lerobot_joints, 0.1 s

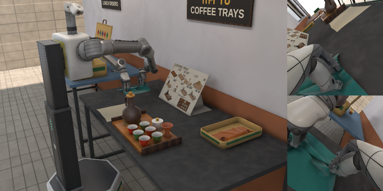R joints 88 12 -128 54 4 27 92, 664 135 56, 1 -1 -100, 9 100 -1, 0, tips 18 45 135, 26 52 135, 8 55 136, -11 47 60. L joints 60 58 -96 89 -50 36 91, 509 171 17, 0 -2 -100, 14 99 -2, 26, tips 13 -19 135, 25 -61 135, 6 -62 136, -11 -44 71. Torso joints 784. Base. Camera -568 -1825 828, 50 79 -36, 84 -55 -4
{"right_j1.pos": 87.9, "right_j2.pos": 11.9, "right_j3.pos": -128.0, "right_j4.pos": 54.4, "right_j5.pos": 3.6, "right_j6.pos": 26.6, "right_j7.pos": 92.0, "right_grip.pos": 0, "right_thumb_x.pos": 17.5, "right_thumb_y.pos": 44.9, "right_thumb_z.pos": 135.1, "right_index_x.pos": 25.8, "right_index_y.pos": 52.4, "right_index_z.pos": 135.0, "right_middle_x.pos": 7.5, "right_middle_y.pos": 54.9, "right_middle_z.pos": 136.2, "right_ring_x.pos": -10.9, "right_ring_y.pos": 46.6, "right_ring_z.pos": 60.4, "left_j1.pos": 59.6, "left_j2.pos": 57.6, "left_j3.pos": -96.4, "left_j4.pos": 88.8, "left_j5.pos": -49.8, "left_j6.pos": 36.1, "left_j7.pos": 90.7, "left_grip.pos": 25, "left_thumb_x.pos": 13.3, "left_thumb_y.pos": -18.8, "left_thumb_z.pos": 134.8, "left_index_x.pos": 25.3, "left_index_y.pos": -61.0, "left_index_z.pos": 135.4, "left_middle_x.pos": 6.0, "left_middle_y.pos": -61.7, "left_middle_z.pos": 135.6, "left_ring_x.pos": -10.6, "left_ring_y.pos": -43.6, "left_ring_z.pos": 70.9, "t1.pos": 783.7, "forward.pos": 0.0, "left.pos": 0.0, "turn_left.pos": 0.0}

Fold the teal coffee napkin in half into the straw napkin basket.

{"right_j1.pos": 87.9, "right_j2.pos": 11.8, "right_j3.pos": -128.1, "right_j4.pos": 54.2, "right_j5.pos": 3.6, "right_j6.pos": 26.7, "right_j7.pos": 92.1, "right_grip.pos": 0, "right_thumb_x.pos": 19.5, "right_thumb_y.pos": 63.7, "right_thumb_z.pos": 128.0, "right_index_x.pos": 22.8, "right_index_y.pos": 43.8, "right_index_z.pos": 131.3, "right_middle_x.pos": 5.9, "right_middle_y.pos": 44.3, "right_middle_z.pos": 130.6, "right_ring_x.pos": -10.8, "right_ring_y.pos": 46.0, "right_ring_z.pos": 60.5, "left_j1.pos": 59.0, "left_j2.pos": 57.5, "left_j3.pos": -96.0, "left_j4.pos": 88.4, "left_j5.pos": -49.4, "left_j6.pos": 36.3, "left_j7.pos": 89.8, "left_grip.pos": 17, "left_thumb_x.pos": 15.3, "left_thumb_y.pos": -31.3, "left_thumb_z.pos": 134.4, "left_index_x.pos": 25.3, "left_index_y.pos": -61.2, "left_index_z.pos": 135.4, "left_middle_x.pos": 6.5, "left_middle_y.pos": -62.0, "left_middle_z.pos": 135.3, "left_ring_x.pos": -10.6, "left_ring_y.pos": -43.6, "left_ring_z.pos": 71.0, "t1.pos": 783.5, "forward.pos": 0.0, "left.pos": -0.1, "turn_left.pos": 0.0}
